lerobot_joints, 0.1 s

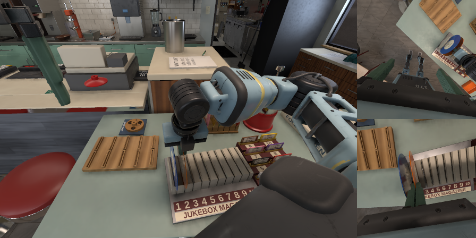R joints 109 52 -84 130 82 -96 98, 405 -220 185, 19 -8 -98, -37 -93 0, 1. L joints 138 16 -69 92 -59 115 -92, 362 48 466, 0 0 -100, 0 -100 0, 110. Torso joints 464. Base. Head -32 38. Camera 150 -46 554, 67 -42 -62, -53 -85 0
{"right_j1.pos": 108.5, "right_j2.pos": 52.3, "right_j3.pos": -84.0, "right_j4.pos": 129.6, "right_j5.pos": 81.7, "right_j6.pos": -96.4, "right_j7.pos": 98.3, "right_grip.pos": 1, "left_j1.pos": 138.0, "left_j2.pos": 16.3, "left_j3.pos": -69.4, "left_j4.pos": 91.6, "left_j5.pos": -58.6, "left_j6.pos": 115.0, "left_j7.pos": -92.5, "left_grip.pos": 100, "t1.pos": 463.9, "forward.pos": 0.0, "left.pos": 0.0, "turn_left.pos": 0.0, "pan.pos": -32.1, "tilt.pos": 38.2}

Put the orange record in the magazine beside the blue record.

{"right_j1.pos": 108.4, "right_j2.pos": 52.3, "right_j3.pos": -84.0, "right_j4.pos": 129.6, "right_j5.pos": 81.6, "right_j6.pos": -96.3, "right_j7.pos": 98.3, "right_grip.pos": 18, "left_j1.pos": 138.0, "left_j2.pos": 16.3, "left_j3.pos": -69.4, "left_j4.pos": 91.5, "left_j5.pos": -58.6, "left_j6.pos": 115.0, "left_j7.pos": -92.5, "left_grip.pos": 100, "t1.pos": 463.9, "forward.pos": 0.1, "left.pos": 0.1, "turn_left.pos": 0.0, "pan.pos": -32.0, "tilt.pos": 38.2}
